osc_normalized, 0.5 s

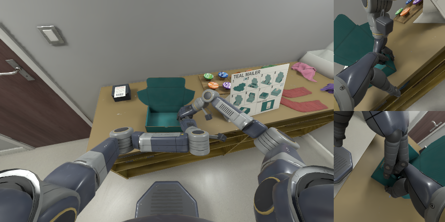R 497 -115 820, 0 -1 -100, -3 100 -1, 6, tips 14 35 123, 21 56 123, 4 56 122, -13 59 120, -28 59 109. L 399 -124 874, 14 0 -99, -99 0 -14, 96, tips 15 12 123, 21 -105 124, 4 -111 123, -12 -107 122, -28 -105 102. Base. Head -1 51. Camera 108 -2 1416, 63 -1 -78, -1 -100 0

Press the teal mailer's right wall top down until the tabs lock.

[-0.006, -0.001, 0.025, 0.000, 0.000, 0.000, 0.34, 0.007, -0.124, 0.001, 0.001, 0.118, 0.005, 0.000, 0.122, 0.013, 0.000, 0.104, 0.007, -0.001, 0.091, 0.006, 0.019, 0.330, 0.409, -0.009, 0.003, -0.015, -1.00, 0.000, 0.000, 0.000, 0.000, 0.000, 0.000, -0.003, -0.189, 0.010, 0.000, 0.000, 0.000, 0.000, 0.000, 0.000, 0.000, 0.000, 0.000, 0.000, 0.000]
